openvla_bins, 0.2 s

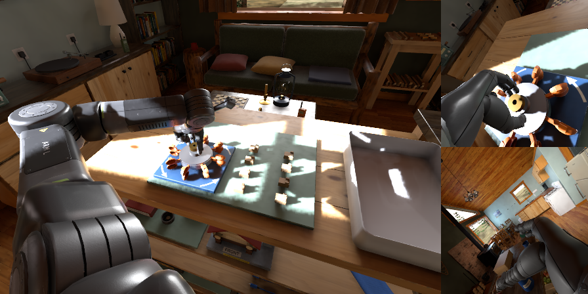R 490 12 -151, 73 -39 56, 67 24 -70, 96, tips 15 -12 123, 21 106 124, 4 106 125, -13 107 122, -28 104 102. L -84 -3 703, 5 77 64, 53 52 -67, 43, tips 15 -18 124, 24 -76 125, 6 -76 125, -10 -40 66, -22 -39 59. Base. Head 49 38. Camera 534, -4 -77 -64

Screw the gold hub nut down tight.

128 128 128 128 128 128 255 128 128 128 128 128 128 128 128 128 128 128 128 128 128 128 128 128 128 129 153 148 93 128 125 129 128 131 129 129 132 128 128 128 128 128 128 128 128 128 128 128 128
